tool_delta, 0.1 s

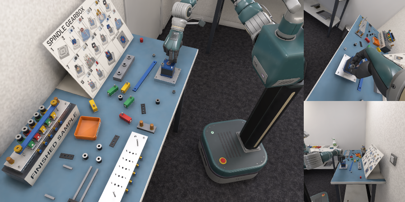R 113 808 885, 2 100 -1, -40 0 -92, 9, tips 16 34 124, 24 58 125, 7 58 125, -10 43 56, -22 42 51. Base. Camera 915, 0 79 61, 100 0 0

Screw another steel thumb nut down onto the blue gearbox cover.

R499500498500499462501t500501499i500502500m500501500r500500500l501499501 B500500500
